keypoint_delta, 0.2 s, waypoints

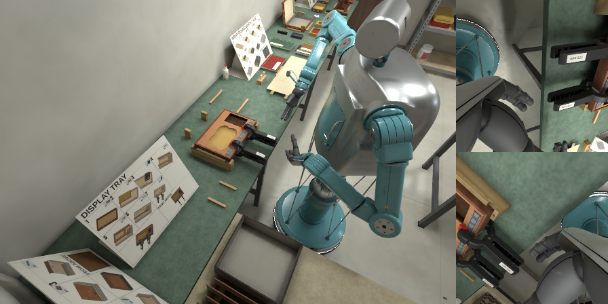R 295 841 986, -51 1 -86, -1 100 2, 90, tips 15 -6 124, 24 99 125, 6 99 125. L 284 848 758, -18 -2 98, 0 -100 -2, 90, tips 15 6 124, 21 -99 126, 4 -99 125. Base. Camera 1011, 0 76 65, 100 -1 0

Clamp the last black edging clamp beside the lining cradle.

done
